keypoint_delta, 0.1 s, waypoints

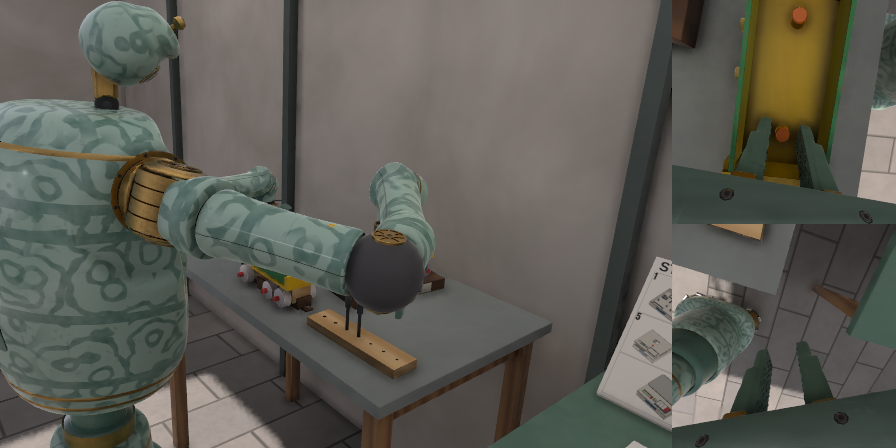R 109 437 891, 0 100 0, 93 0 -36, 26. L -148 576 1441, 17 96 -24, -84 1 -54, 26. Base. Camera 658, 1 31 95, 100 -4 0

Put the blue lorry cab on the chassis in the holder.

R500500500 L500467500501501501501501501 B500500500
